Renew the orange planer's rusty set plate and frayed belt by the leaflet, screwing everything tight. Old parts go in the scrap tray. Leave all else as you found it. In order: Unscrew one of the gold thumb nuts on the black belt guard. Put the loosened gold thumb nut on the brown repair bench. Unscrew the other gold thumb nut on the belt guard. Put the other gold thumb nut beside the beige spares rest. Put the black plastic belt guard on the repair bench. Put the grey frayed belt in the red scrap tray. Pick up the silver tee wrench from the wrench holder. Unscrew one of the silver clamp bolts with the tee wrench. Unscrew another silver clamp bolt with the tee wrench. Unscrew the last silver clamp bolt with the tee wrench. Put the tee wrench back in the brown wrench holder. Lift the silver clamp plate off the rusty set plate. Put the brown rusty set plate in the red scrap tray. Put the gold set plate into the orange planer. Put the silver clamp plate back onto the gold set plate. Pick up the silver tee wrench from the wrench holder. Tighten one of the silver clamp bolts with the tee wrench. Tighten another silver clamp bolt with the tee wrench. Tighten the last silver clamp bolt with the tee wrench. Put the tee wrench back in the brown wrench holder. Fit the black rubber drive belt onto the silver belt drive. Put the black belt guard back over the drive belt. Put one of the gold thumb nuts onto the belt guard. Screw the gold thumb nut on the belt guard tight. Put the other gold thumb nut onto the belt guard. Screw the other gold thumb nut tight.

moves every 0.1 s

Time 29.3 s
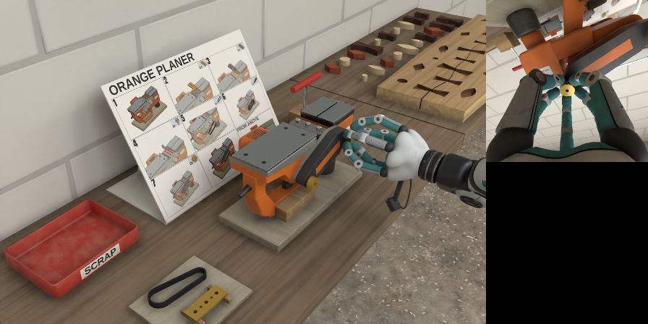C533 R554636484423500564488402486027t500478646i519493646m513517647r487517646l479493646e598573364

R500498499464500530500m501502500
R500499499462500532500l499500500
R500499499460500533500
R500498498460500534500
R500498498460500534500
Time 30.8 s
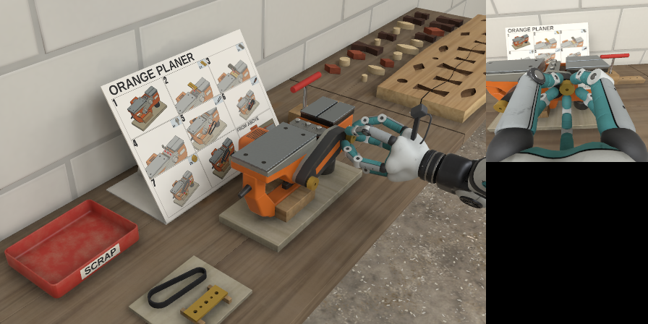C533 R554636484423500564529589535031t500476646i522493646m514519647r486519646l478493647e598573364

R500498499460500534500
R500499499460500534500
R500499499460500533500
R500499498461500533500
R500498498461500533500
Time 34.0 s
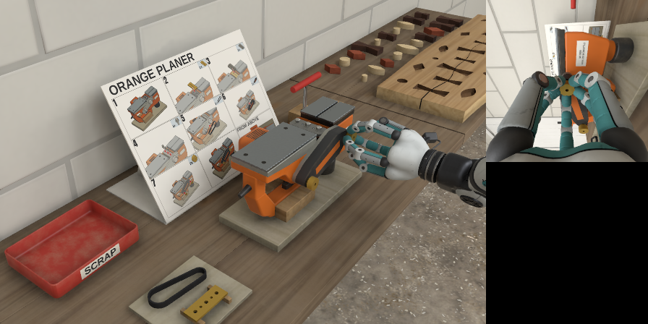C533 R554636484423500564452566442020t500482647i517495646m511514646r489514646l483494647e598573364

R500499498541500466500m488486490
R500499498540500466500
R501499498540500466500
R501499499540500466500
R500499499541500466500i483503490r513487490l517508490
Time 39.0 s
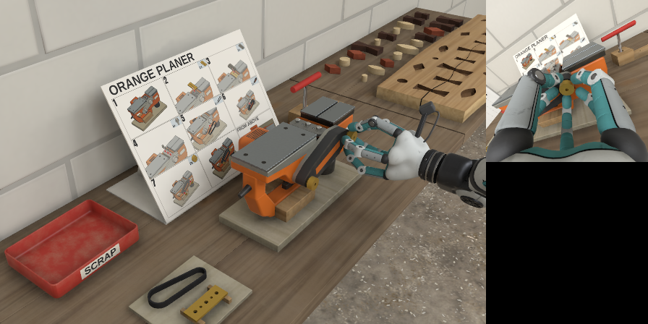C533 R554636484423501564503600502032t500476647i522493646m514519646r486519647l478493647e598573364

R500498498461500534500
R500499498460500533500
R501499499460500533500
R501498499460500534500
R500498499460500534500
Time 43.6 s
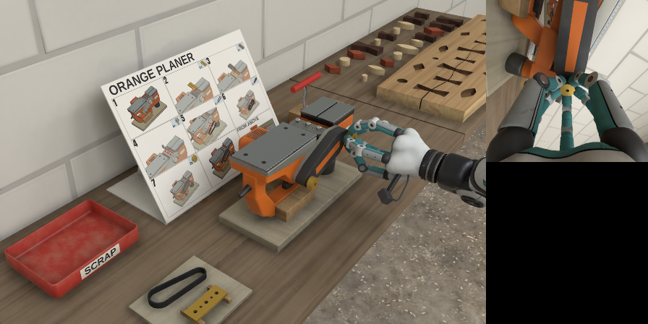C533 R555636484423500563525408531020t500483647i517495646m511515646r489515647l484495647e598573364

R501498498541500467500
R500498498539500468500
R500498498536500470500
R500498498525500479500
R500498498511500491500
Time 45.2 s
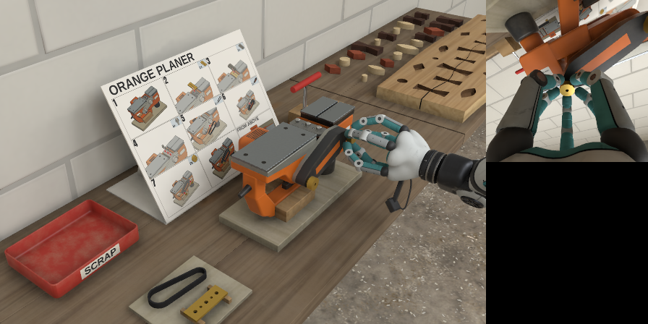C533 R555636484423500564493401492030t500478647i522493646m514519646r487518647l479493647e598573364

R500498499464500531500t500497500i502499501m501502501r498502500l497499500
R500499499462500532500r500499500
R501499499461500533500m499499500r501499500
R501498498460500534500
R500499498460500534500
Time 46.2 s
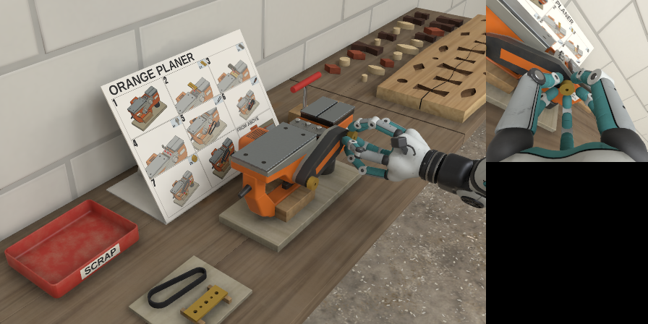C533 R555636484423500564562523575032t500476647i523493647m514519646r486519647l477492647e598573364

R500499498460500533500
R500499498461500534500
R500499499461500534500
R500498499460500533500
R500498499460500533500
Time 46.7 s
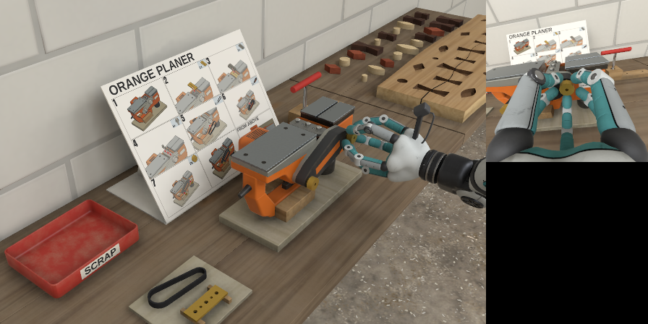C533 R555636484423500564524593529032t500476647i523493647m514519646r486519647l477492647e598573364

R500498499460500533500
R500499499460500533500
R500499498460500534500
R501499498460500534500
R501498498461500533500
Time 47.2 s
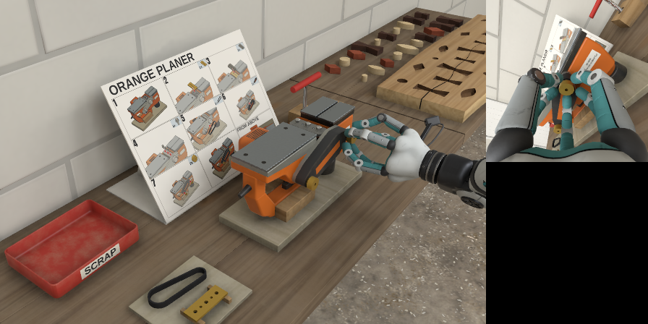C533 R555636484423500563465583457032t500476647i523493647m514519646r486519647l477492647e598573364

R500498499461500533500
R500498499460500533500
R500499499460500533500
R500498498460500533500
R500499498460500534500
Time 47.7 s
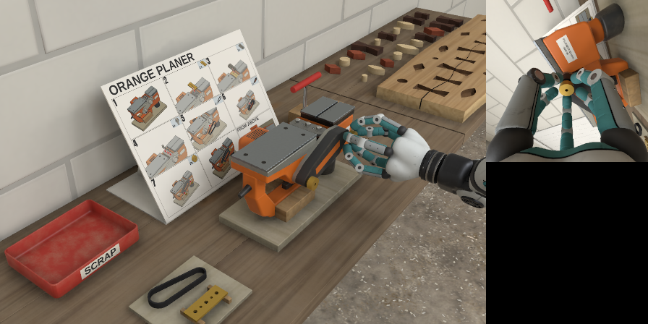C533 R555636484423500564436503423032t500476647i523493647m514519646r486519647l477492647e598573364

R500498499461500533500
R500499499462500532500
R500498499470500525500
R501498498484500513500
hold
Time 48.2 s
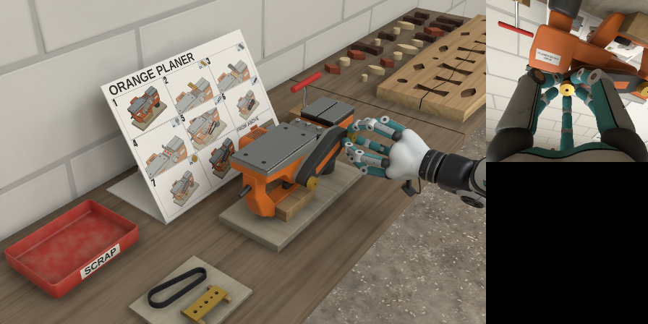C533 R555636484423500564448442437032t500476647i523493647m514519646r486519647l477492647e598573364

R500499499
R500499499
Rt500504500i497501500m498498500r502497500l503501500
R500498498502500499500t500506500i495502500m497496500r503496500l505502500
Rt500506500i495502500r503496500l505502500
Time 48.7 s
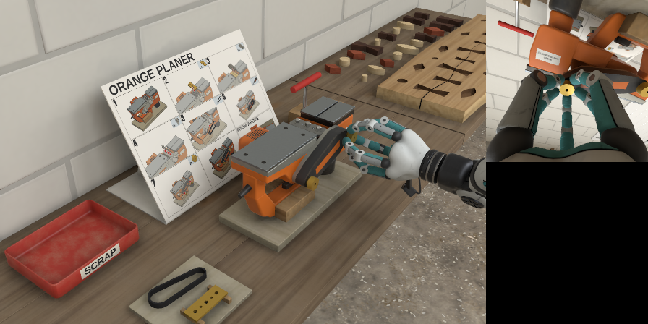C533 R555636484423500564448443437025t500480647i520494647m512517647r488517647l480493647e598573364

R500499499502500498500t500506500i494502500m497496500r503495500l505502500
R500499499508500493500t500501499i494502500m497496500r500499500l506502500
R500499499521500483500t500504498i496501498m498497498r503496497l504501498
R500498499532500473500t500509495i489503493m494491494r508490493l510503493
R500498499538500468500t500514493i483504489m491486490r512485489l517506489
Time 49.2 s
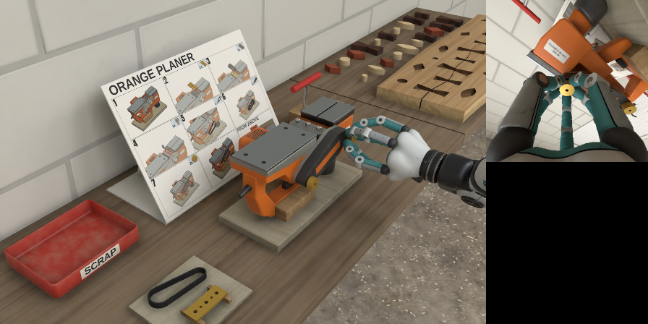C533 R555636484423500564437485424021t500482647i518495647m510515646r488515647l483494647e598573364

R500499498540500467500t500514492i481505488m490484489r513484488l518507488
R500499498540500467500i481504489r512485489l517507490
R500499498540500467500
R501499498541500466500
R501499498541500465500l517508490
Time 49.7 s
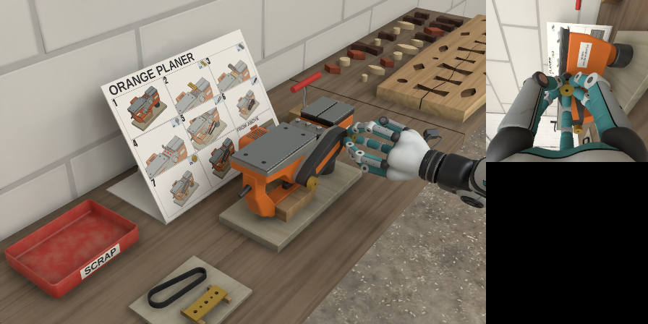C533 R555636484423500564456573447020t500482647i517496647m510515646r489515646l483494646e598573364

R501499498541500466500
R501499498541500466500
R501499498540500466500
R501499498540500467500
R501499498541500467500
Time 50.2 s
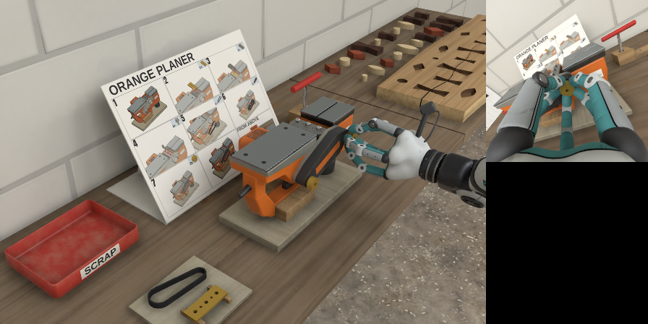C533 R555636484423500564513598517020t500482647i517495647m510515646r489515646l483494646e598573364

R501499498541500466500
R501499498541500465500i481503489r513486490l516508490
R501499499541500466500
R500499499541500466500
R500499499541500466500
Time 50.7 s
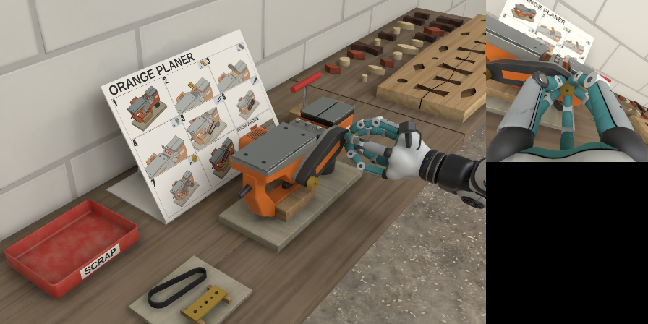C533 R555636484423500564559536572020t500482647i517494647m512514646r490516646l483496646e598573364

R500499499541500466500
R500499499541500466500m488487490r511484490l517505490
R501498499541500466500
R501498499540500466500t500513493i482507489m486488490r509484490l518502490
R500498499540500467500
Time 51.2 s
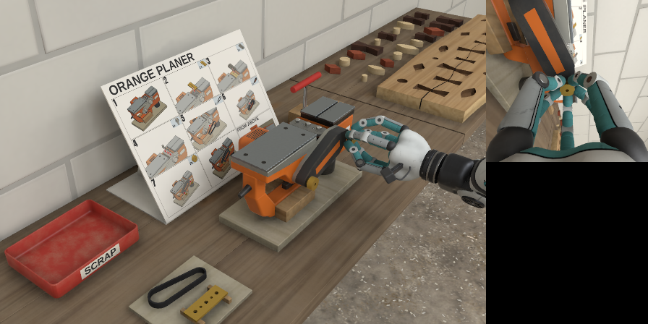C533 R555636484423500563555451567020t500482647i517493647m512514646r490515647l483496646e598573364

R500498499541500466500
R500499498541500466500
R500498498541500466500
R500498499541500466500r512486489l517506490
R500498499540500467500
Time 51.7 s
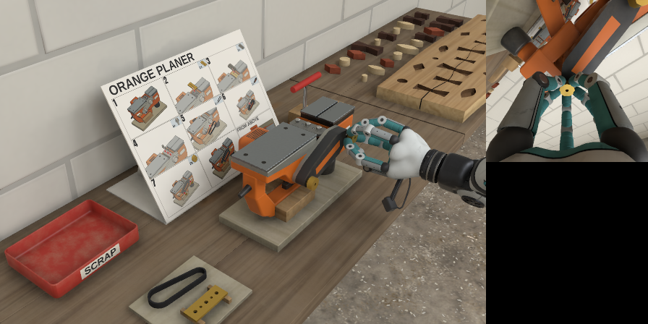C533 R555636484423500563505400506020t500482647i517495647m510515646r489514647l483494646e598573364

R500499498537500469500
R501499498529501476500
R501498498515500488500
R500498499505500497500
Ri481503489m489486490r513486490l516507490
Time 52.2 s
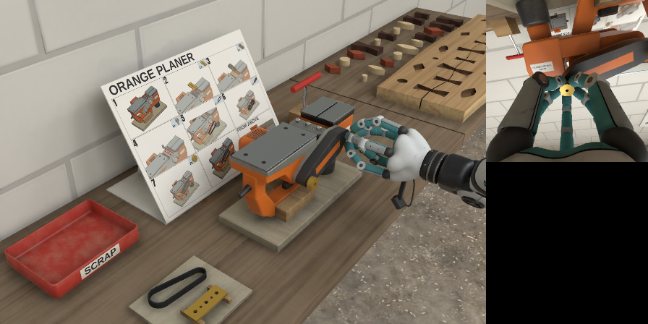C533 R555636484423500564472411465020t500482647i517495647m510515646r489515646l483494646e598573364

R500499499500500500500
R501499497
R503498496t500509495i486502492m492490493r509489493l511504493
R506498494t500509496l511504494
R510498491
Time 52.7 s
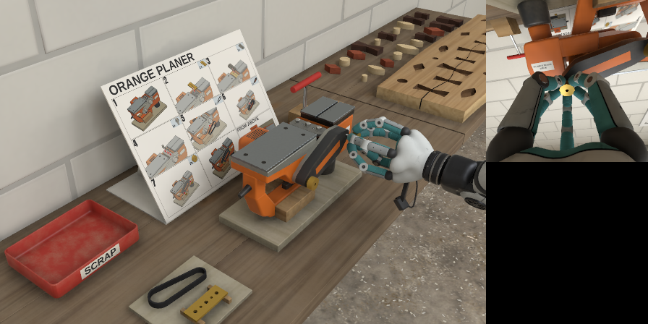C533 R556636483423500564472410466021t500482647i517494646m511515646r490515647l483495646e598573363

R512499489l512504494
R511498489
R508498492
hold
Rt500510495i487504493m491491494r508489493
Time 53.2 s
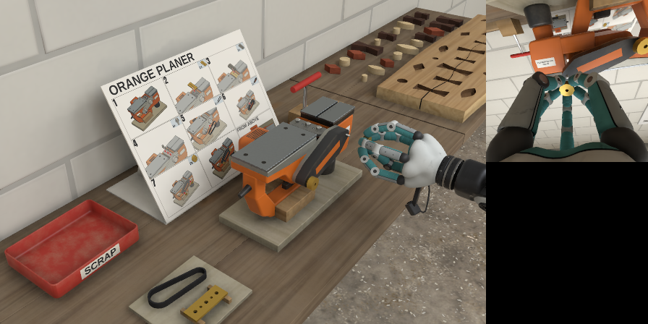C533 R561636479423500564472410466021t500482647i517494646m511514646r489515647l483495646e600571361

hold
hold
R505499493499500500500
R510500488497500498500
R510502486489500495500
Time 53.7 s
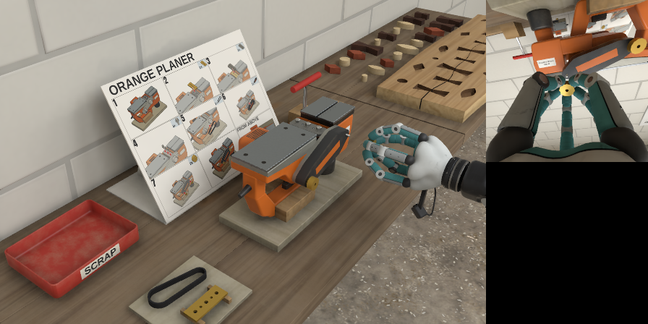C533 R563637477423504563470410469021t500482647i517495646m510515646r489515647l483494646e601569360

R506506486480501491500
R502509488475502489500
R498509491473503488500t500511494i485503492m491489492r510488492l514505492
R495509493473505487500t500512493i483503490m490488491r511487490l516506491
R495509493475506487500t500512494i484503491m490488492r511487491l515506492
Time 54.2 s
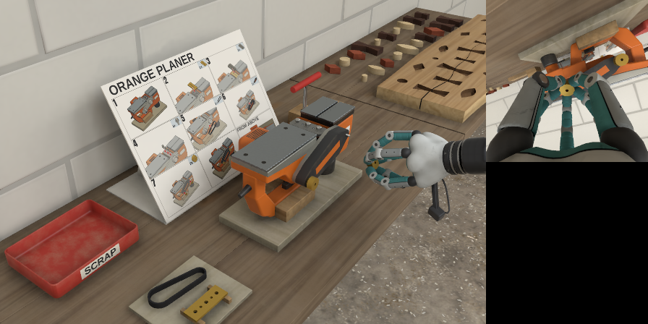C533 R563643471432548556451414514020t500482647i517495646m510515646r489515646l483494646e599561350

R496509493476507487500t500509496i486502493m492491494r509489493l512505494
R495509494476507487500t500510495i485502492m491490493l513505493
R495509494477508487500i485503492r510488492l513505492
R495510494478509486500t500512494i483504491m490488492r511487491l515506491
R495510493478510485500i485503492m491489493r510488492l514505492
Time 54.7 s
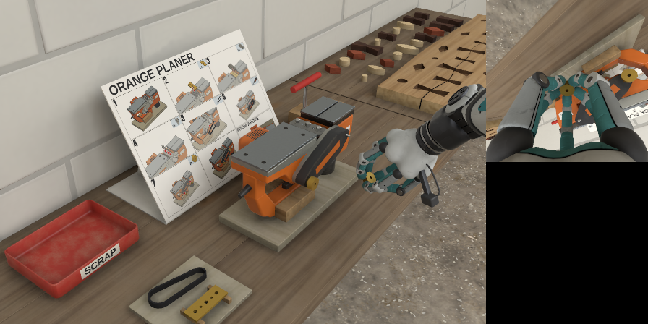C533 R561650468455581537438442552021t500482647i517495646m510515646r489515647l483495646e593561350

R495511493478511484500i483504490m490488491r511486490l515506491
R495511494478512483500t500513493i481504489m489486490r512485489l517506490
R495512494479513482500
R496515494481513481500
R496520493482513482500
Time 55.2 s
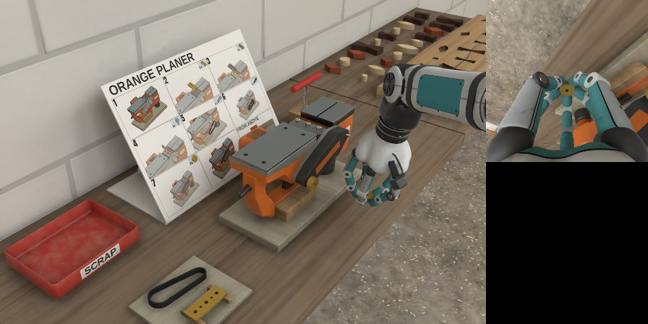C533 R560658465490599509442487580020t500482647i517495646m511515646r489515646l483495646e584570360

R496525494487510486500
R498528497493505493500
R500524498498501498500t500511494i484503491m490489492r510487492l514505492
R501516498t500510495i486502492m491491493r509490493l512504493
R500507498
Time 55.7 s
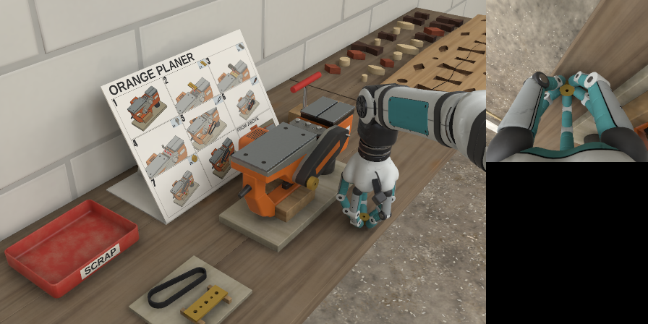C533 R559670463500600500447500585021t500482647i517495646m511515646r489515647l483495646e579579367

Ri486502493r509489493
R500500499
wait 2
Rt500505498i493501497m496495497r504494497l506502497
Rt500499500i499500500m500499500r500499500l500500501
Ri501500500m500501500r500501500l499500500
Rm500501500r500501500
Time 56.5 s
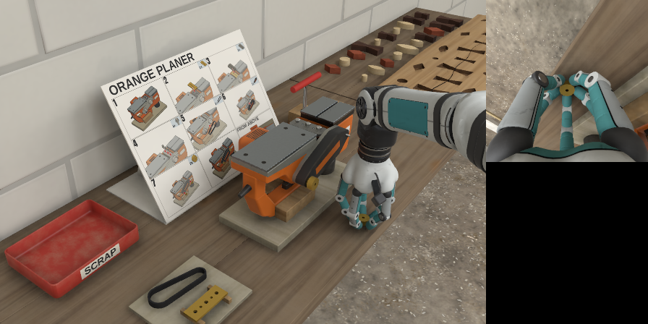C533 R559670463500600500447500585023t500481647i519494647m512516647r488516647l482494647e579579367

Rt500500499i501500499l499500499
Rt500499499m500501499r499501499
Rt500495500i505498500m503504500r497504500l495498500
Rt500491500i507497500m506507500r495507499l493498500
Rt500493500i506498500m505506500r496505500l494498500
Rt500497500m502502500r498502500
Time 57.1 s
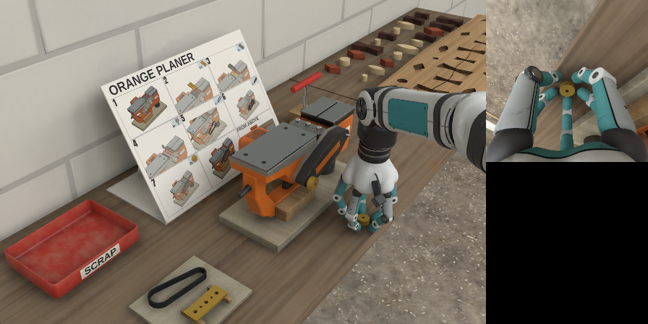C533 R559670463499600500447500585039t500472647i525492646m516522646r484522646l475492646e579579367

hold
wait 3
R500496499
R500491499
R500484499
R500476499
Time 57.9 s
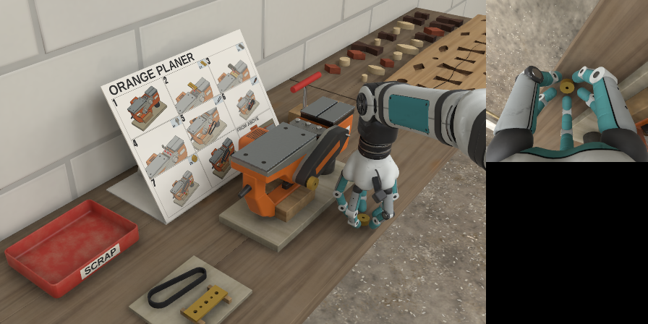C533 R559667463499600500447500585039t500473647i526492646m516522646r484522647l474492646e579578367

R501475499
R501481499
R500488499
hold
hold
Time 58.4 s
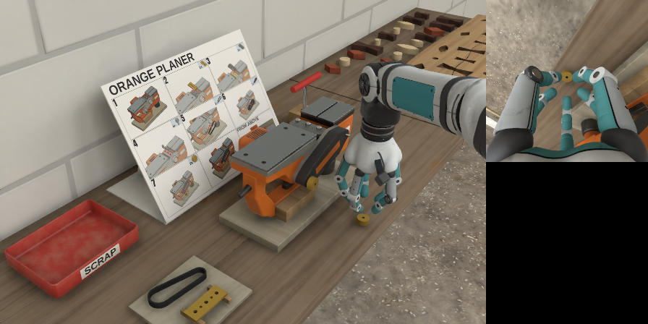C533 R559659463499600500447500585039t500473647i526492646m516522646r484522647l474492646e580576365

hold
hold
R500498497502511502500
R499497496504523506500
R499495495505534510500
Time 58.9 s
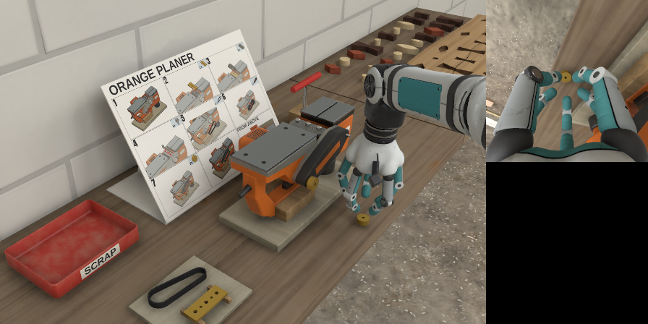C533 R559659463496600503461495592039t500473647i526492646m516522646r484522647l474492646e581574363

R498495493505541513500
R497495492503546516500
R497494492501549519500
R498495492499549521500
R497495492498548523500
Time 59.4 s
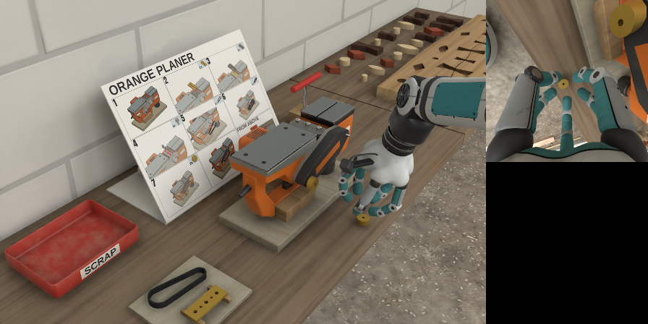C533 R556656460473594521553496585039t500473647i526492646m516522646r484522647l474492646e586563352

R498495492495547525500
R497495492493545526500
R497495492491544528500
R497495492489543530500
R498495492487541531500
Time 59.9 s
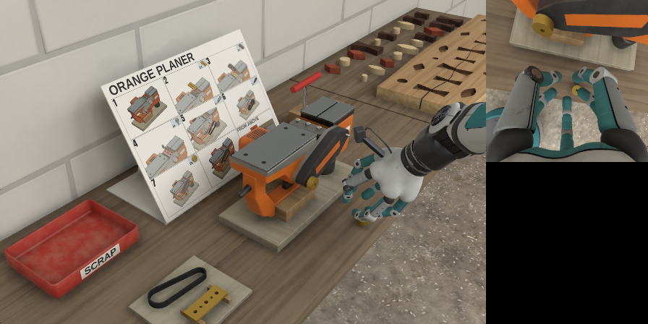C533 R554654456453580538588544516039t500473647i526492646m516522646r484522647l474492646e590557343

R498496492485538532500
R497496493484536534500
R496495493482535536500
R497495493480533537500
R497496492479530538500
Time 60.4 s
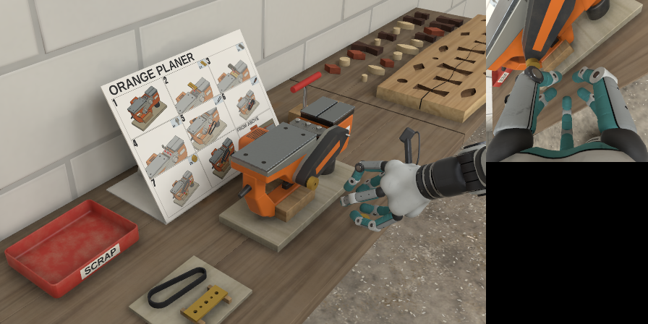C533 R552651453439561550541579454039t500473647i526492646m516522646r484522647l474492646e593554339

R497496493478527539500
R496495493477525540500
R496496493476523541500
R497496493475520542500
R497496493474517543500
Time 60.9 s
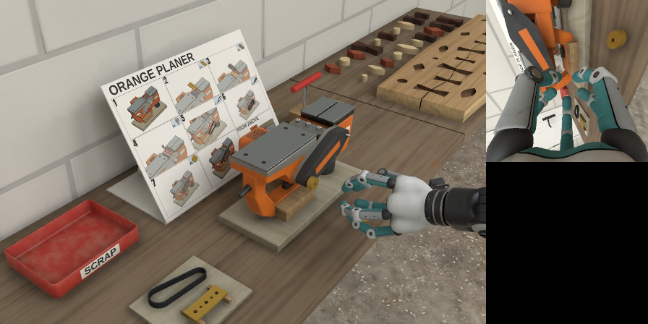C533 R550649450427535559459547422039t500473647i526492646m516522646r484522647l474492646e594555341

R496496493473514543500
R496497494472511543500
R494497495473508543500
R489497500475505540500
R484497505479503534500
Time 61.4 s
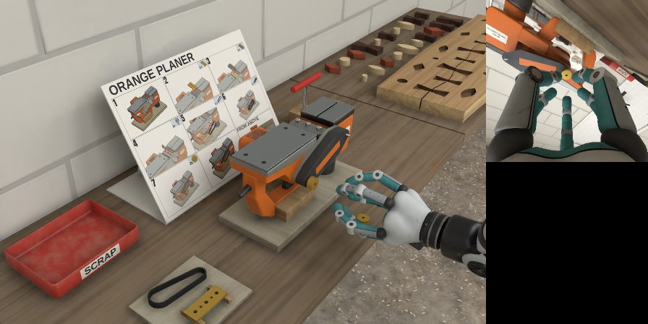C533 R545646449423505563441457432039t500473647i526492646m516522646r484522647l474492646e594560348

R484498509488501521500
R485498509
R492499506
hold
hold
hold
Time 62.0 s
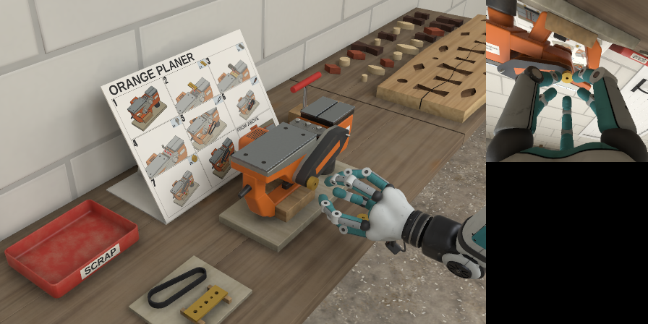C533 R540646452423500564447445435039t500473647i526492646m516522646r484522647l474492646e591563353

R500499499
R499499499
R496499502
R492499506
R487499510500500499500
R485499511
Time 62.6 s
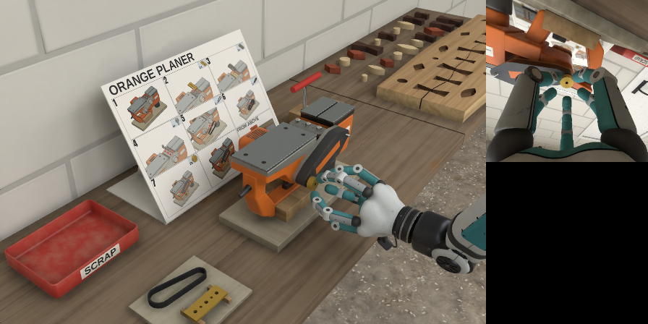C533 R536646455423500563446446435039t500473647i526492646m516522646r484522647l474492646e590564354

R486499509
R491499507501500500500
R496499503
hold
R500498499
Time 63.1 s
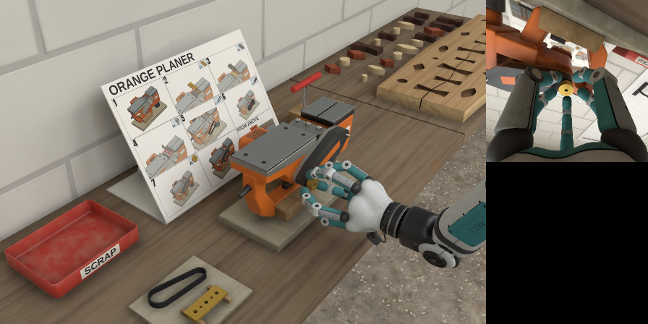C533 R532646458423500563446447435039t500473647i526492646m516522646r484522647l474492646e588566356

hold
Rt500502500i499500500r501499500l501500500
R501499499501500499500t500505500i496501500m497497500r503496500l504501500
Rt500505500
R501499499502500499500t500505500i495501500m497497500r503496500l504501500
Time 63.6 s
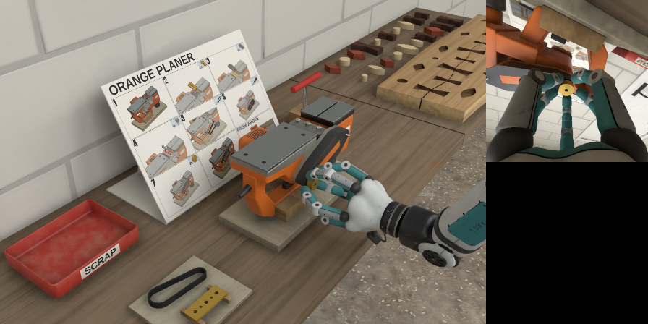C533 R532646458423500563446448434031t500477647i523493646m514520646r486519647l477493646e588566356

R500499499505500496500t500505500i495501500m498496500r503496500l504501500
R500499499516500487500t500505500i495501500m498496500r503496500l504501500
R501499499529500476500i495502500m498496500r503496500l504502500
R501499499537500470500t500500499i495502500m497496500r503495500l505502500
R500498498539500467500i495502500r501499499l499500500
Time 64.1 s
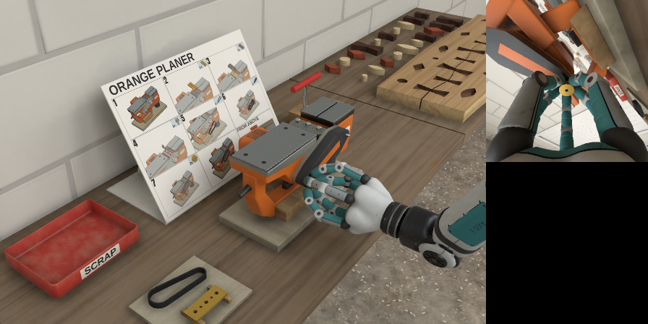C533 R533646458423500563437493423023t500480648i518494647m512515647r488515648l481494647e588566356

R500498498540500466500t500505498i496501498m498498498r504496497l504501498
R500499499541500466500t500511496i489503494m495493495r508491494l510504494
R500499500541500467500t500515493i482504488m492488491r511487490l517506490
R500499499541500467500t500515492i480503488m491486490r512485489l517506490
R500499498541500466500
